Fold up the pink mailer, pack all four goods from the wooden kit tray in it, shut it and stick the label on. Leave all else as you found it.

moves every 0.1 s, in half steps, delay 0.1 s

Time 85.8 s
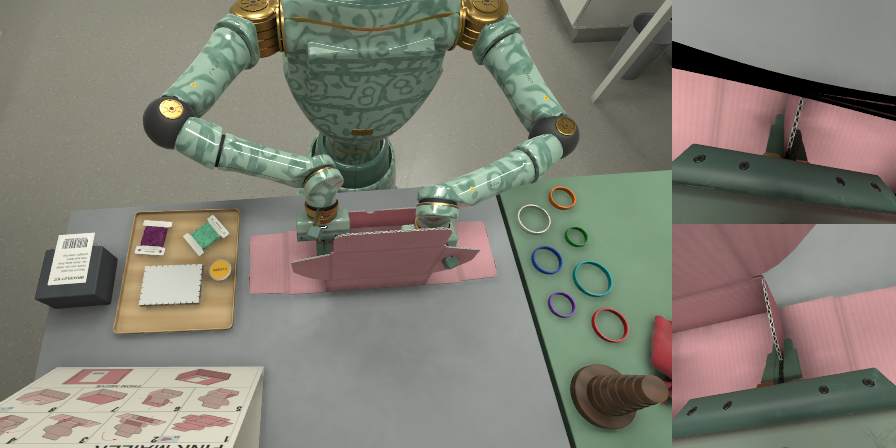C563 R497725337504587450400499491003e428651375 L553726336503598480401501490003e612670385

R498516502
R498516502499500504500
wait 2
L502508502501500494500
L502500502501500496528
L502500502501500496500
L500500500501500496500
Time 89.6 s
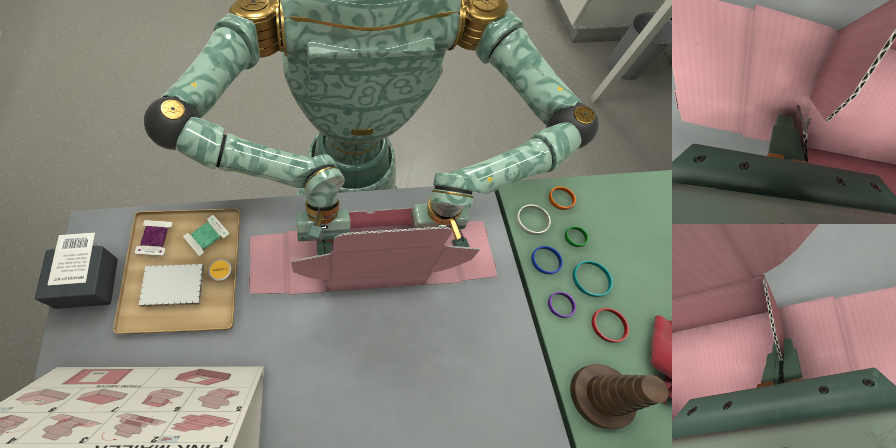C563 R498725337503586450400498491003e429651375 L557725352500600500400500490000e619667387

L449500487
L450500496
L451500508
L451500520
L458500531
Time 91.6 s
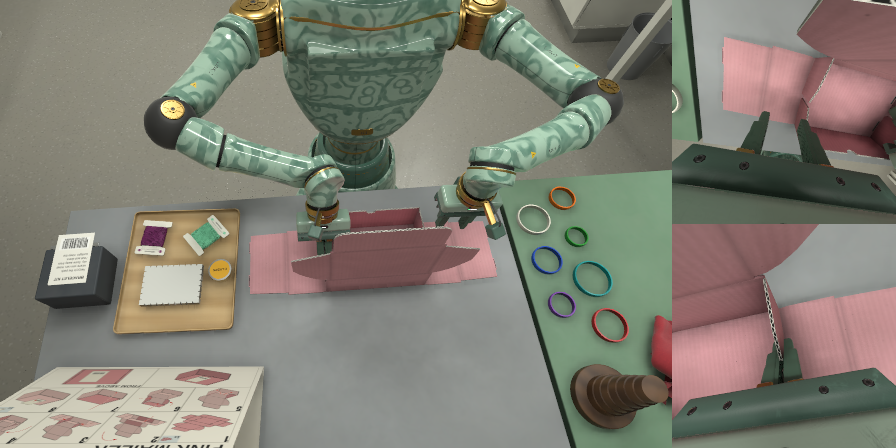C563 R498725337503587450400498491003e429651375 L570701348491600499401491490046e630655394

L590550491499500506500
L580560490499500506500
L564558492
L547544494499500504500
L525522497
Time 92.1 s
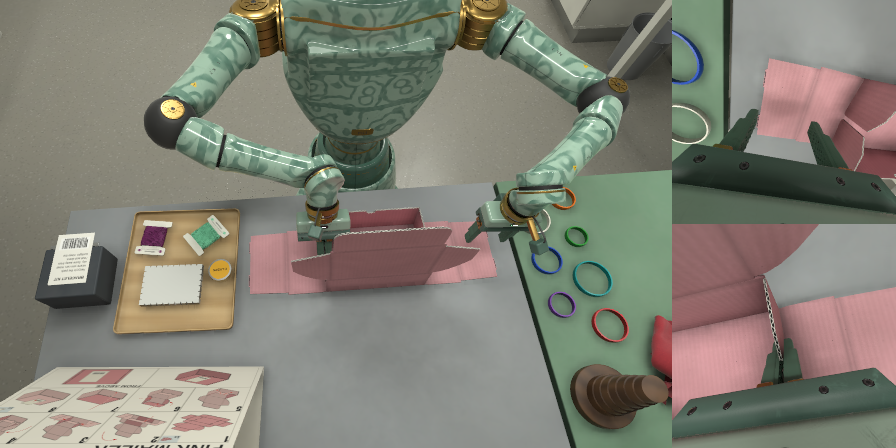C563 R498725337503587450400498490003e429651375 L588713347487599498401487491070e639663403

L508508499
hold
hold
R498514502
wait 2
R498514502500500500500 L499522496499500504500
R498514502501500496500 L497544494501500508500
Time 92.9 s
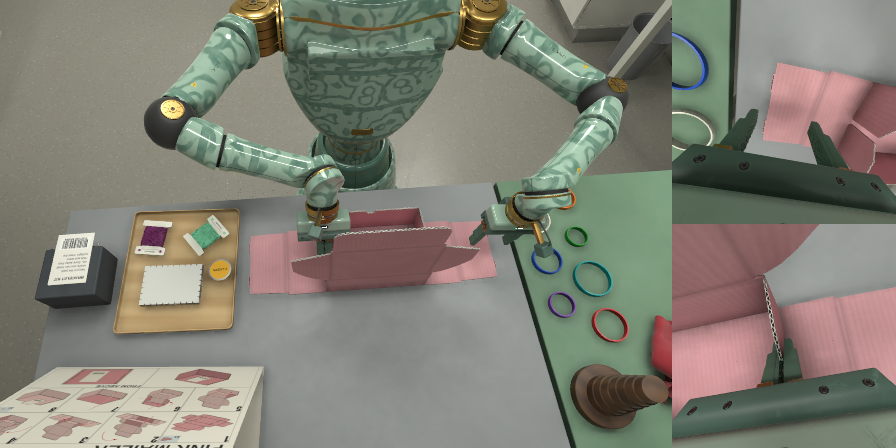C563 R498725337503587450400498491003e429651375 L590715346486599498401486491070e641666405

R498514502501500492500 L499550496501498510500
R498514502501498490500 L496538498499498508500
R498514502501498492500 L490524499
L484514498500500502500
L478506499
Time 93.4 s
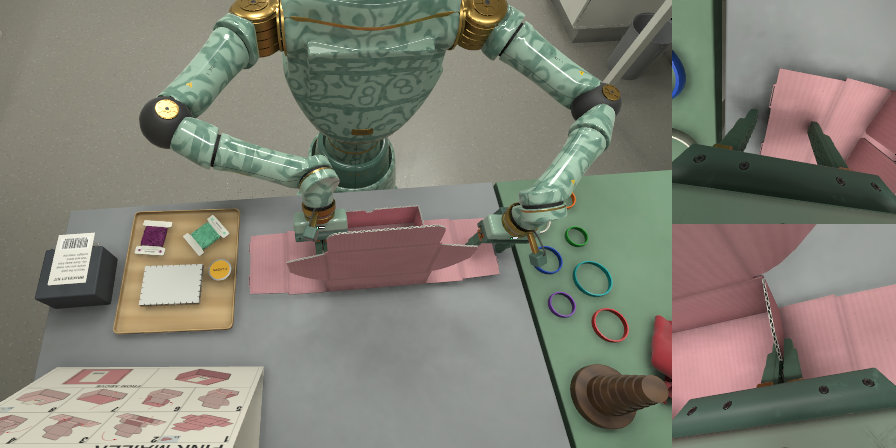C563 R497725337508587451400504491003e426652376 L589725345480598498403480490070e640671406

L472504498
L476504499
L486502498
R500514502500500502500 L492492497500502502500
R500514502499500504500 L490482497500502498500
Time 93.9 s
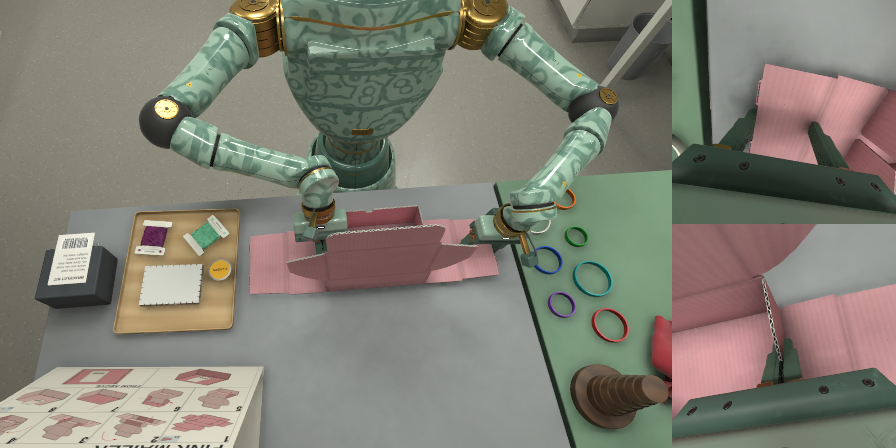C563 R497725337508587451400504491003e426652376 L586725345481598498402481490071e639671404

R500514502499498506500 L486474498501502494500
R500514502499498506500 L482472500499500490500
R498514502499498506500 L478472499500500486500
R498514502499498506500 L474472497502500484500
L468472496502500484500
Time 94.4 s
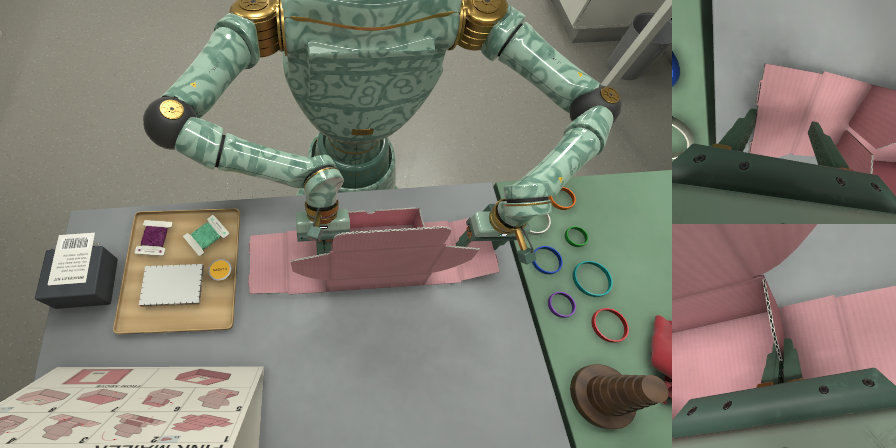C563 R497725337503587450400499491003e428651375 L583719345491600498401491490071e635665399

L464470495502502486500
L458472497501502490500
L452474496501500494500
L448480495
L452484496500500502500
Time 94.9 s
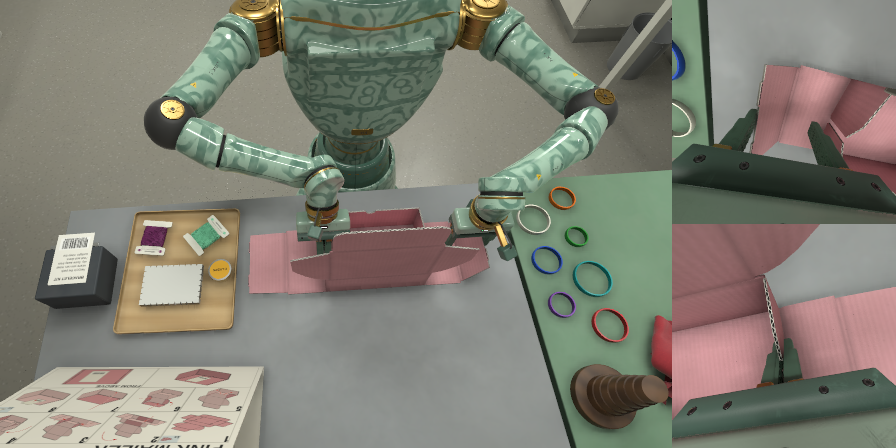C563 R497725337503587450400498491003e429651375 L573711344501600500400501490070e626659391

L484488498498500514500
L522492501499500526500
L548498504498500532500
L550502504498500532500
L548504504498500532500
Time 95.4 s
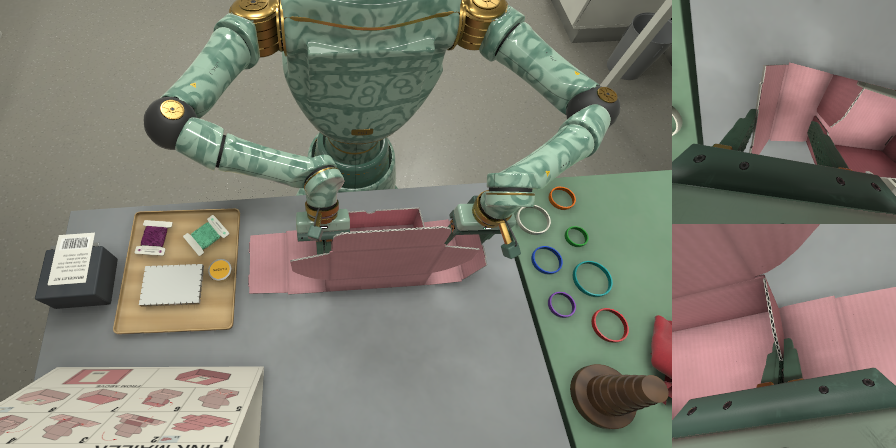C563 R497725337503587450400498491003e429651375 L575709344483599498402483490070e635663399

L546504504498500532485
L548494504498498532500
L548486502496498530472
L553498499493498523500
L555518495490496517472
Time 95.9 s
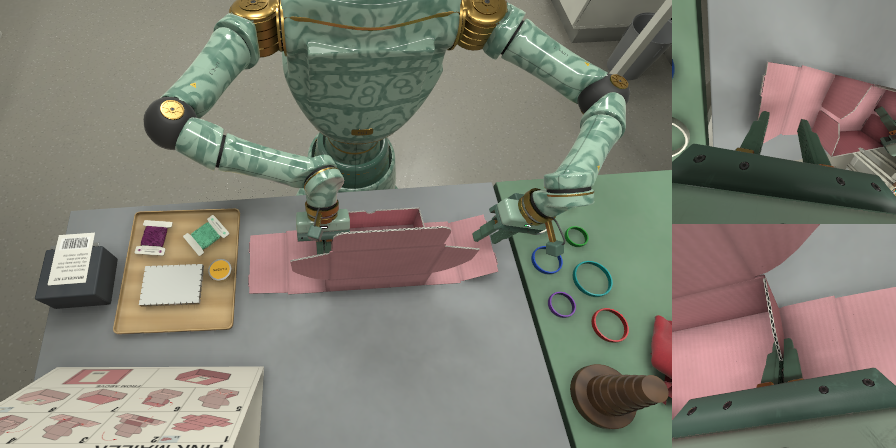C563 R497725337503587450400498491003e429651375 L588708345457590494410457491027e646668413

L555528495488492515500
L551528494488492513500
L533518496491496507500
hold
L500500498
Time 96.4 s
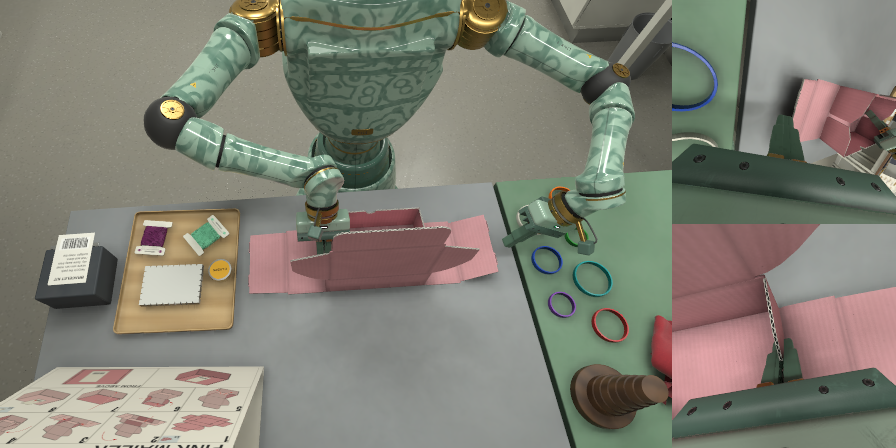C563 R497725337503587450400498491003e429651375 L600714344449584484416447492000e650671422

hold
L498506500
L494536499501498508500
L484562500500500514500
L464542497498500512500
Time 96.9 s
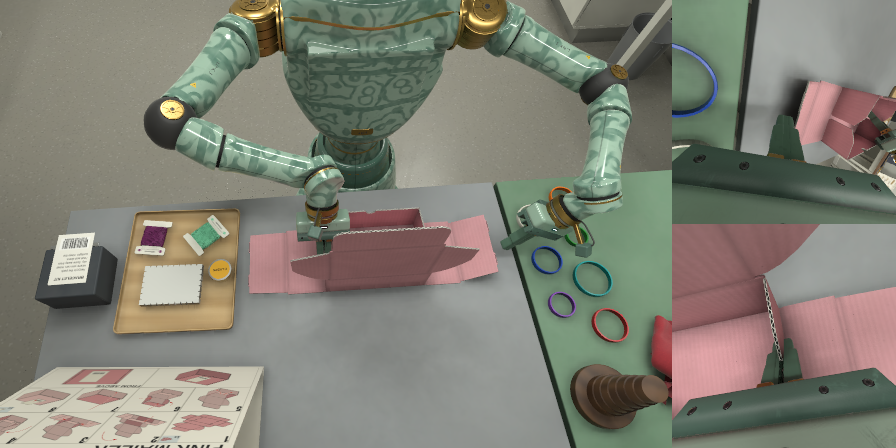C563 R497725337503587450400498491003e429651375 L598720344445582484418443492000e650674422

L446500495
L444470495
L450466496
L456480496
L460502497
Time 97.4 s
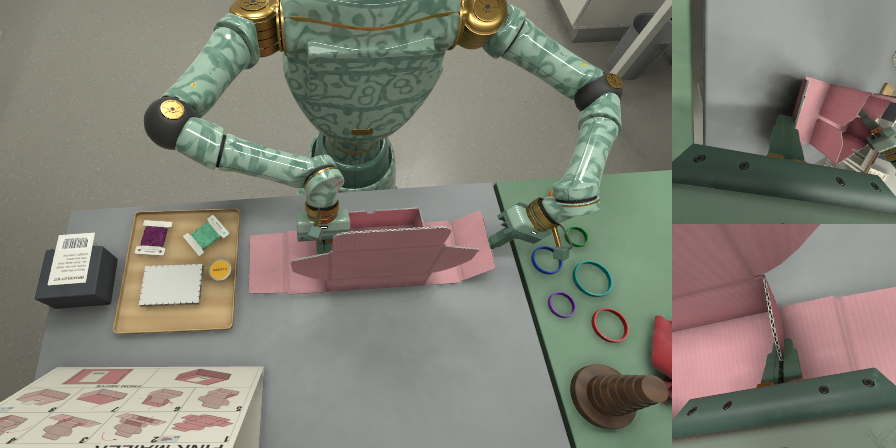C563 R497725337503587450400498491003e429651375 L586717343443581483419442492000e647675418

L466528498
L470540498
L470526500
L480476495
L482450498
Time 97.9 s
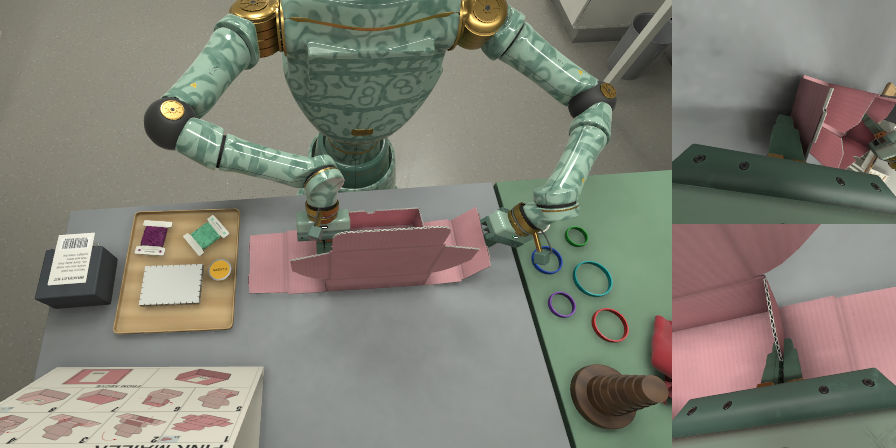C563 R497725337503587450400498491003e429651375 L579719342443581484419441492000e645677415

L476446497
L466448496
L458452495500500500512
L454462494499500504500
L448472493501500508515
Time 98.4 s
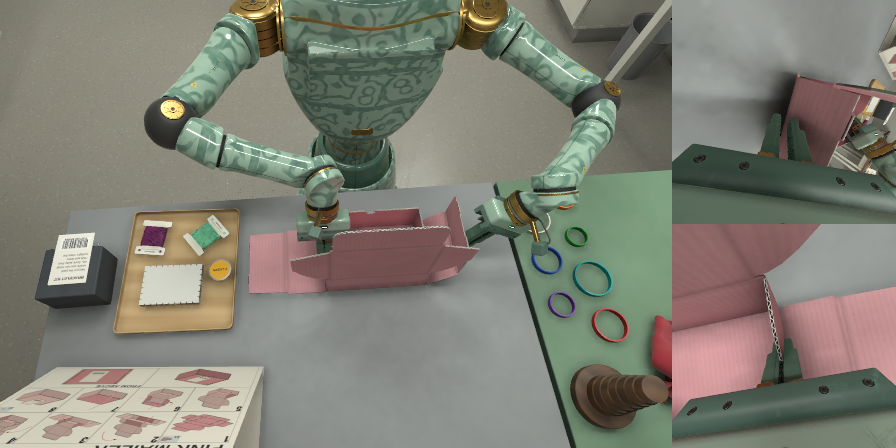C563 R497725337503587450400498491003e429651375 L570706341442580483420441493012e642673409

L444484495500500514500
L440492494498500516512
L442506495498500512500
L446512495500500502506
L456516494500498486500
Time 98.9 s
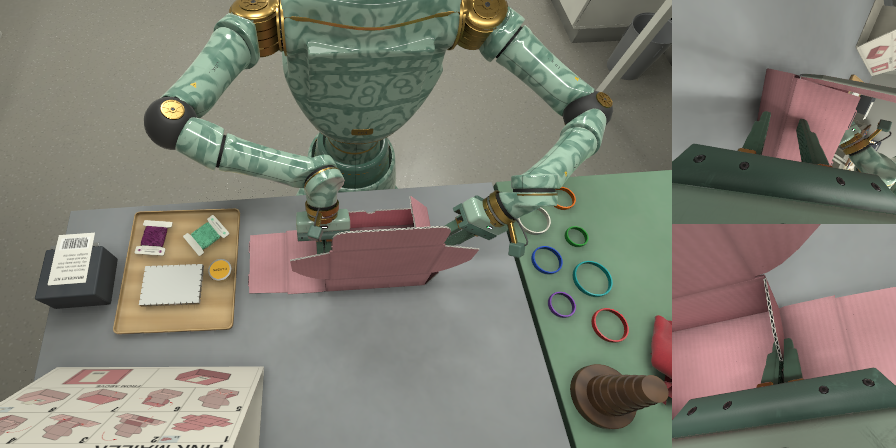C563 R497725337503587450400498491003e429651375 L555705340435574483425434493044e637676404

L469516494500498470503
L478514495499498462500
L486514496499498460503
L492514497497498459500
L494516497497498459500
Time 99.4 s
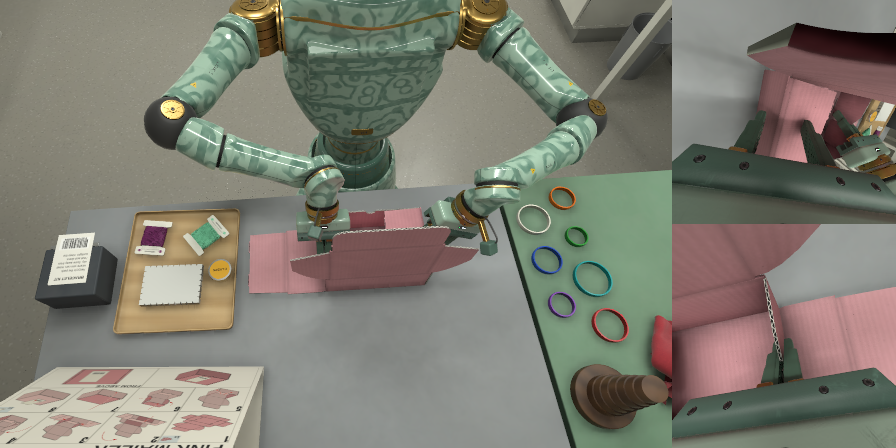C563 R497725337503587450400498491003e429651375 L550708339461590481409459491050e628668393

L496520498497498459500
L498524498495498459493
L502526498491498461500
L504526499488498464492
L506528499485498472500
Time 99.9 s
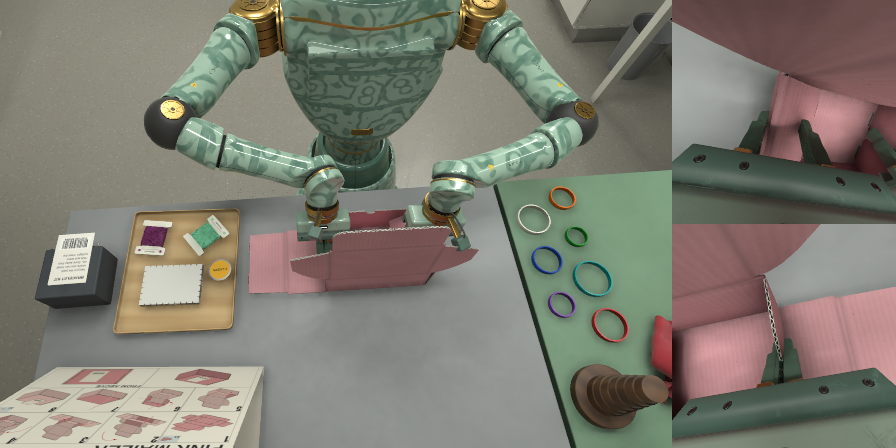C563 R497725337503587450400498491003e429651375 L549714339494597476401492490036e617662386

L508532497484500480500
L511538495483500488500
L509536495483500492495
L510524497489500495500
L518514500497500494488
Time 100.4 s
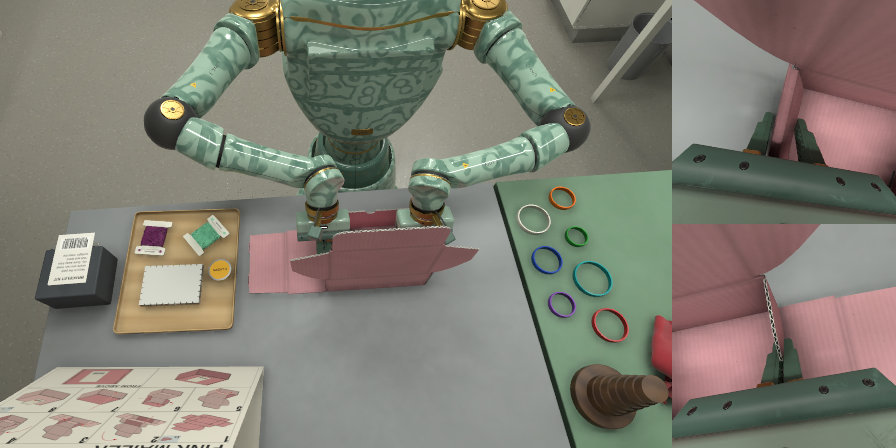C563 R497725337503587450400498491003e429651375 L551721338505593462401501490032e615665385

L526508499501500492500
L534508500501500490490
L533510498501500490490
L525512497503498492500
L517518496503498492493
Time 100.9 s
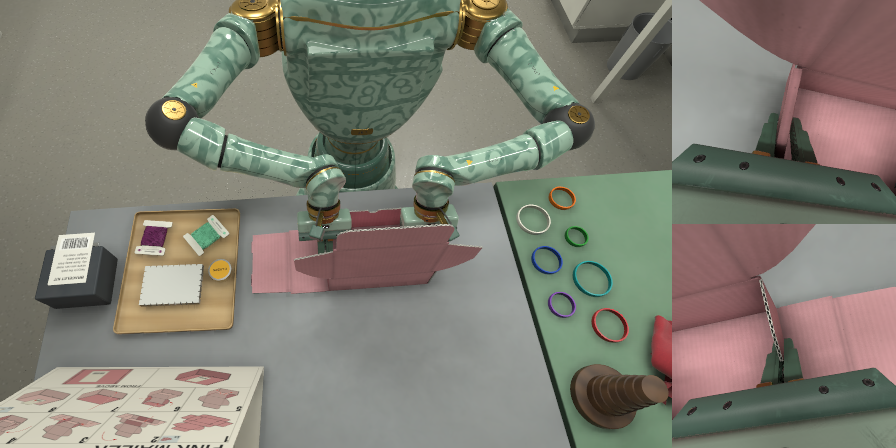C563 R498725337503587451400498490003e430651375 L553720339505592462400502491018e618664386

L513526496501498492495
L508530497
L506528499
L508528499
L508534499
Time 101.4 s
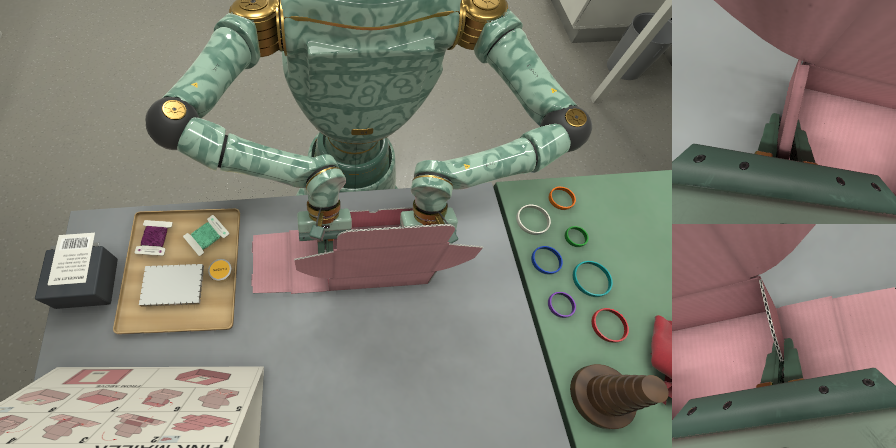C563 R498725337503587451401498490004e430651375 L554724339507592462401504490015e617666386

hold
hold
hold
L506514499
L504500502
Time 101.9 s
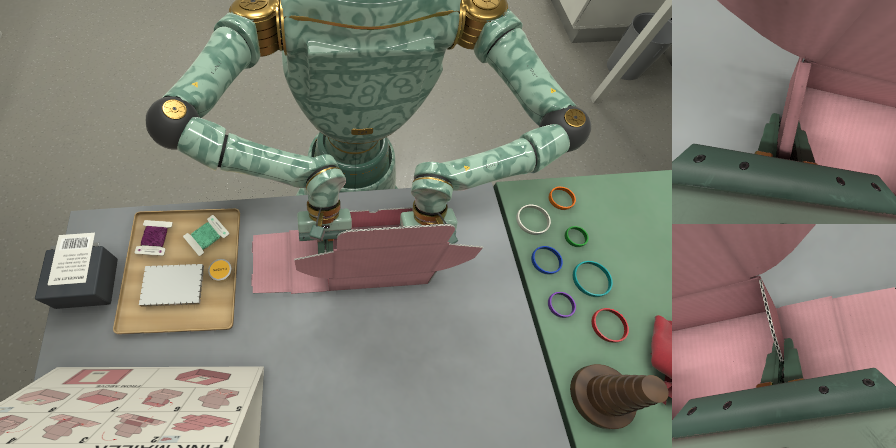C563 R498725337503587451400498490004e430651375 L554724339507593464401504490015e617666386

L502492502496500499500
L502486500496500501500
L502486498
L502492498
L502496498498500500500
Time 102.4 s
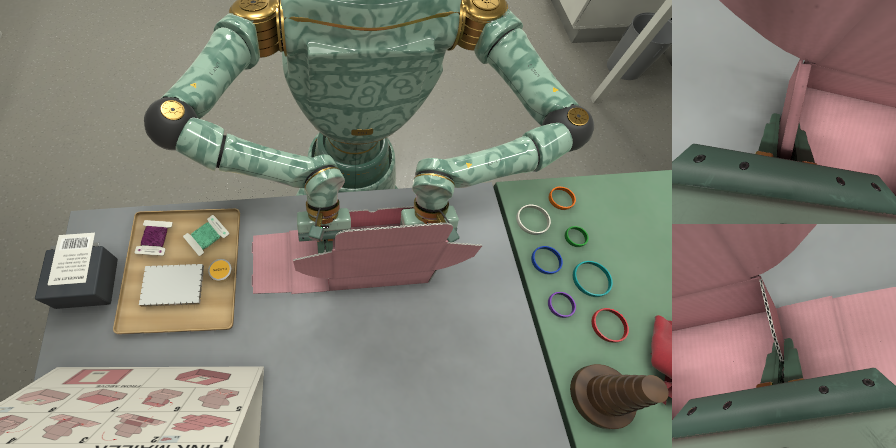C563 R498725337504587451401499490004e429651375 L554722339506593463401503490014e617665386

hold
hold
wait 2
R500500500500500500500 L500500500
hold
hold
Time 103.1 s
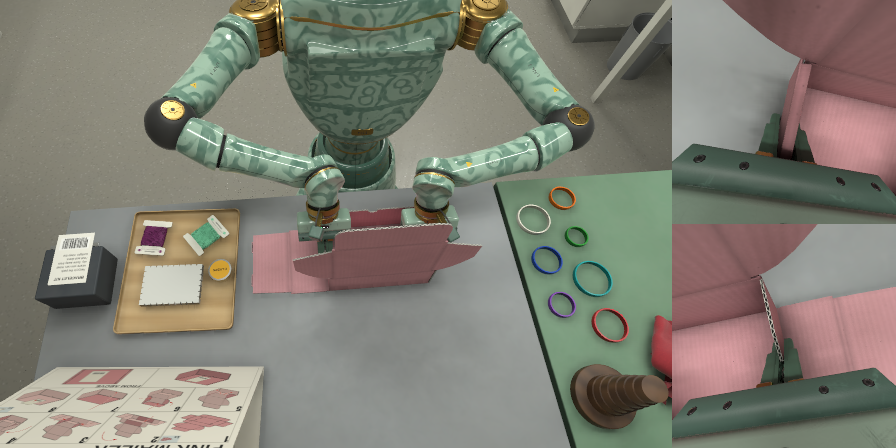C563 R498725337504587451401499490003e429651375 L554722339506593463400503490014e618665386

hold
hold
L504496499500500500494
L506494499
hold
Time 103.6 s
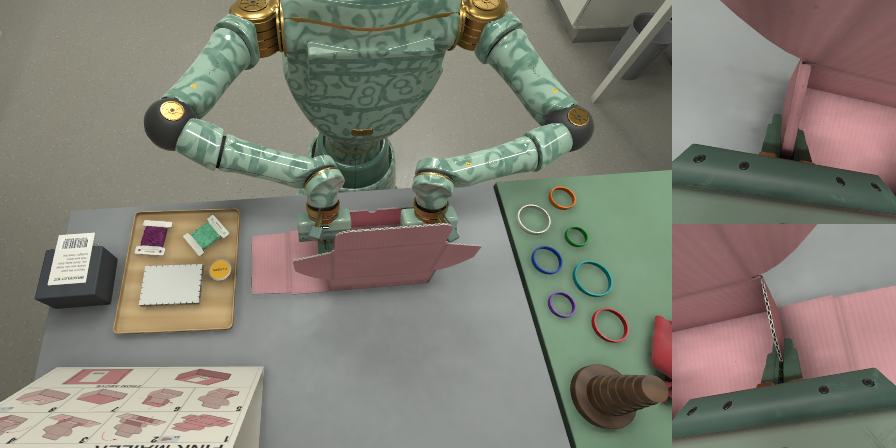C563 R499725337505587451400500490003e429651375 L554722339505593463400502491009e618665387

L506498499500500498497
L508500499501500496500
L512502500501500494504
L512506502
L510512501
L506516499501498496500
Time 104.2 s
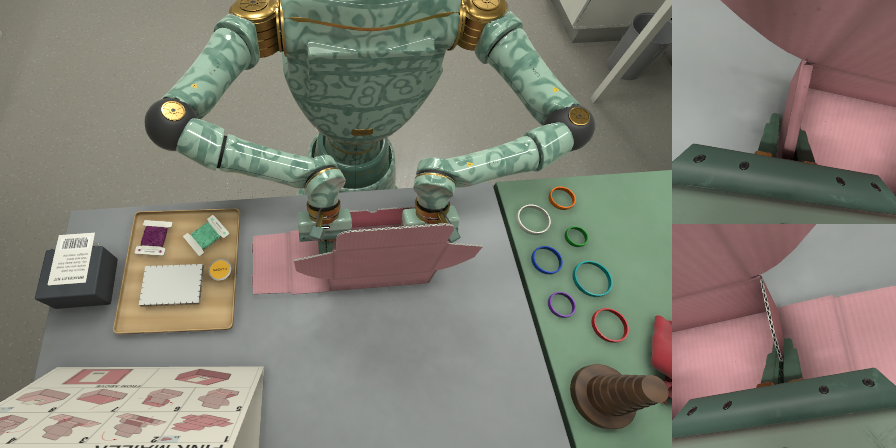C563 R499725337504587451400499490003e429651375 L555723339507593463400503491015e618665387

L506520499
L506524499
L508528501
L508526499
hold
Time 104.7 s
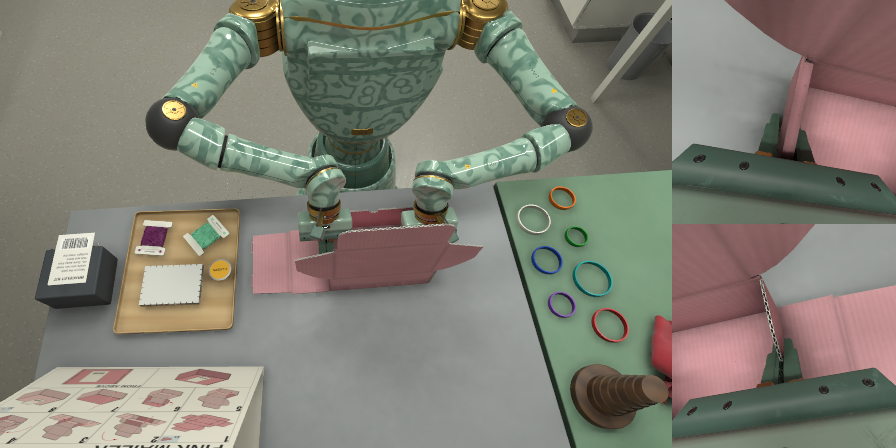C563 R499725337504587451400499490003e430651375 L555724340507593464401504490014e618666387

hold
L502516498498500502500
R496500499500498500527 L499508496497500508486
L499506496
hold
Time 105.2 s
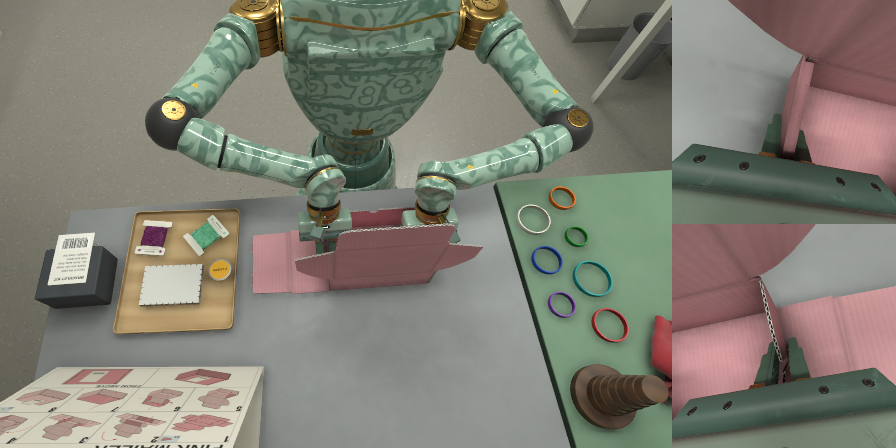C563 R498725337504587451401499490030e429651375 L554724340503593464400500491009e619667387

L502504496496500499500
hold
hold
R500496502
R498478514
R499454526
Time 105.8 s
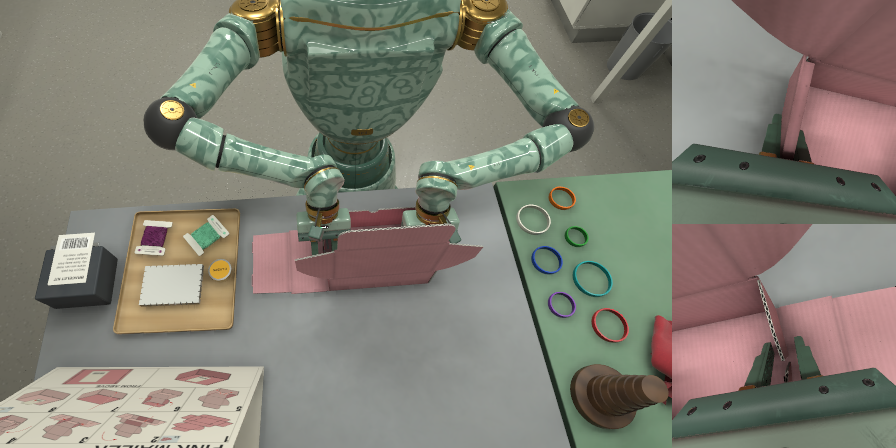C563 R498724338504587451401499490030e428650376 L554724340503593464400499490009e619667387

R495432536502500500500
R485422538506500499503
R462426527514500498500
R438440512525498495515
R422460496531498494500
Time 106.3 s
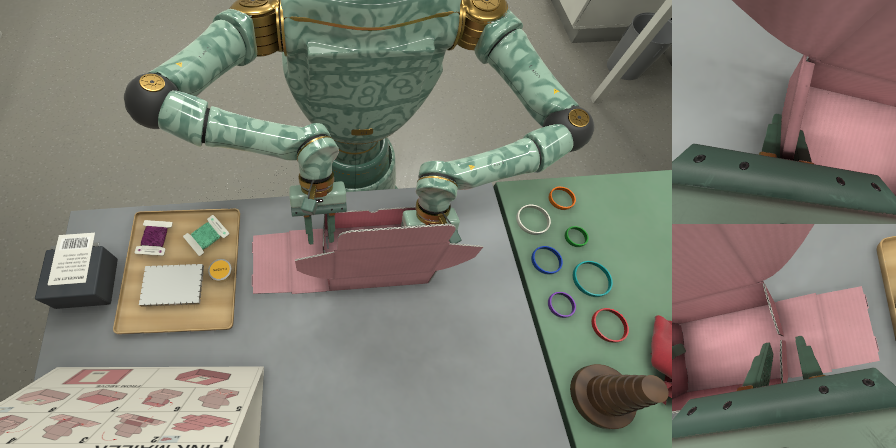C563 R492707346505590457401501489045e418639383 L554724340503593464400499490009e619667387

R411480485533498494514
R412504477533498494500
R414526475533498494510
R424546476533500494500
R434554479529500496500
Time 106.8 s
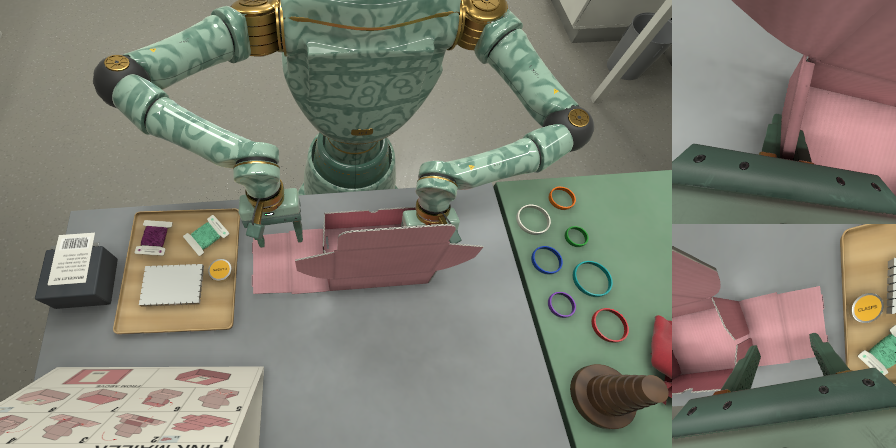C563 R470707341511598485401509489070e406645392 L554724340503593464400499490009e619667387

R448548483523498497500
R463536487516498498500
R481520493510500499500
hold
hold
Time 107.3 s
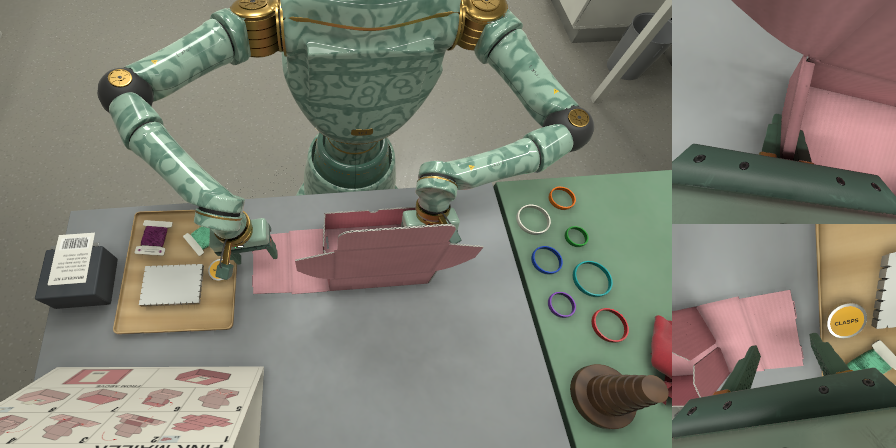C563 R460717337514599502401514490070e406649391 L554724340503593464400500490009e619667387

hold
hold
R504522501501502496500 L500506498496500501500
R508544503499504492500 L500506498495500505500
R504550502499504490500 L500506498495500507500
R504540501499502490500 L500506498495500507500
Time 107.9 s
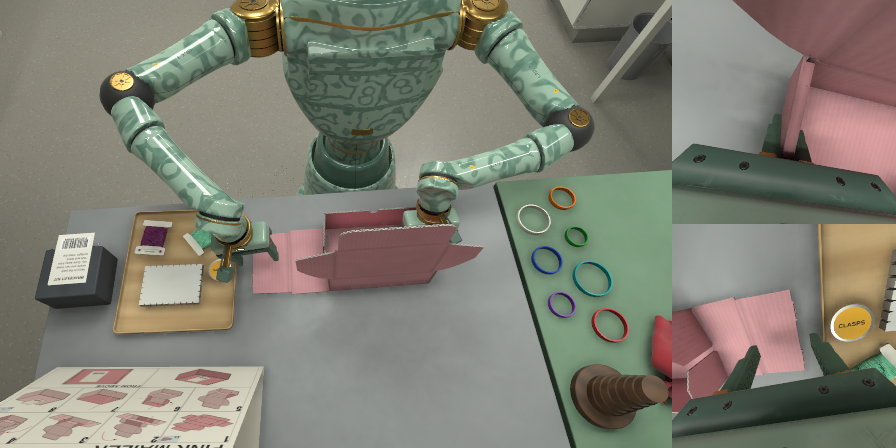C563 R461722338517599501402517491070e405653391 L554724340501593464400497490009e620668388

R510524501501500494500
R516512502
R522504501
R526504501
R520504501
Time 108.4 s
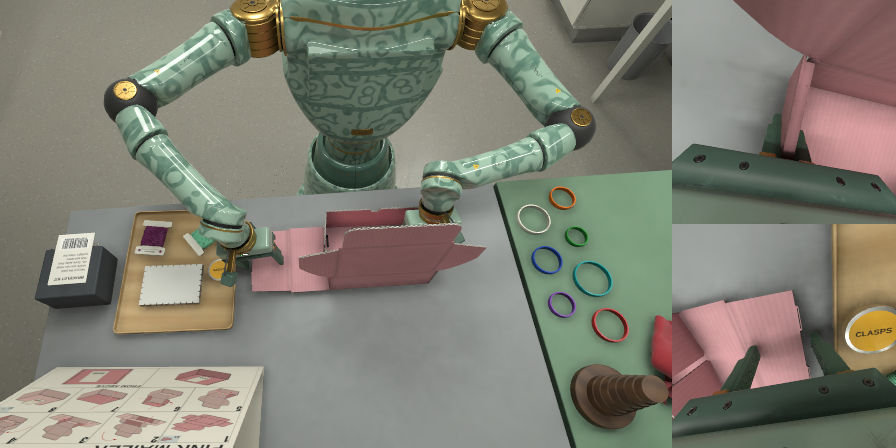C563 R464727338520598502402520492071e407655389 L554724339499593464401495491009e621668389

R510502501
R504492501500500500500
R506482499500500502500 L500506498496500498500
R510474499499500506500e509476493 L500506498497500496500
R516472502499500510500 L500506498497500496500
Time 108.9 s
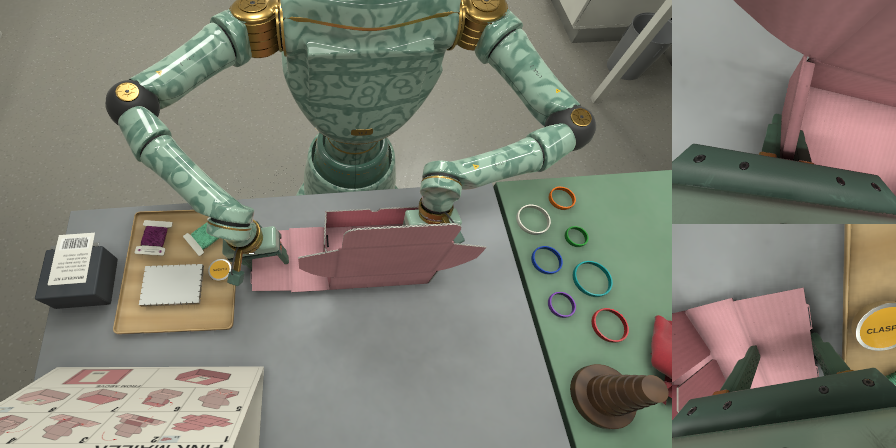C563 R466725338518598502402518492071e408653388 L554724339501593464401497490009e620667388

R520470503498500514500 L500506498496500498500
R526470503498500516500 L500506498496500498500
R532470502500500516500
R536472503500500514500
R542472503501500510500
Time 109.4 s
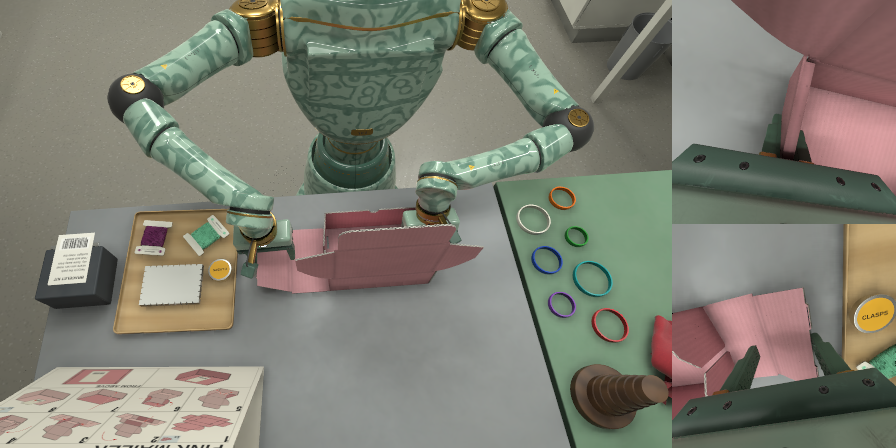C563 R471717339504600500400504492071e416645383 L554724340503593464400500490009e619667387

R548474504499500506500
R552478505
R548482504500500498500
R514486500502500486500
R476490497501500474500
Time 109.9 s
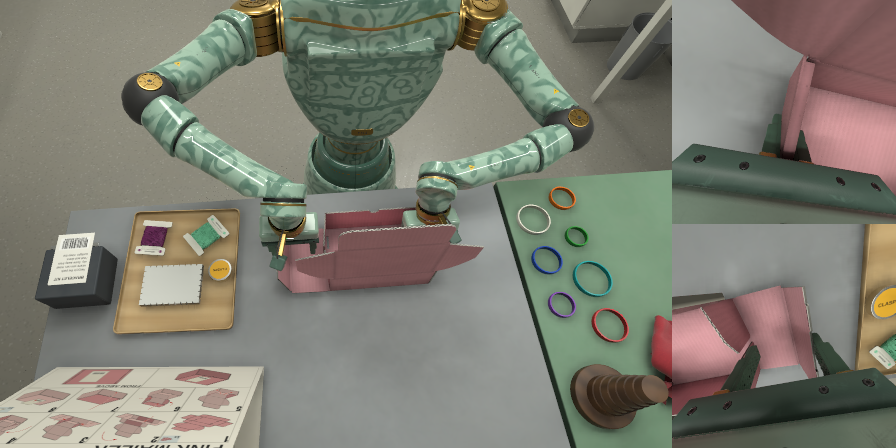C563 R483711340501600500400501492070e422642380 L554724340503593464400500490009e619667387

R452498496502500468500
R448502497502500468500
R450504498502500470500
R450502496502500470485
R450494496502500468500
